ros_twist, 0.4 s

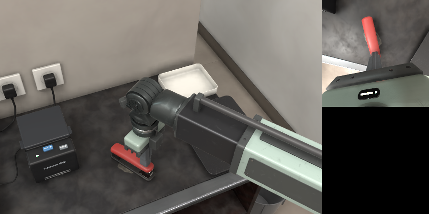R 401 -531 863, 0 0 -100, -87 -50 0, 0. Camera 633 20 1737, -30 -61 -74, -91 41 3

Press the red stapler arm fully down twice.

twist: {linear: {x: -0.001, y: 0.000, z: -0.019}, angular: {x: 0.00, y: 0.00, z: 0.00}}
gripper: {position: 0.000}
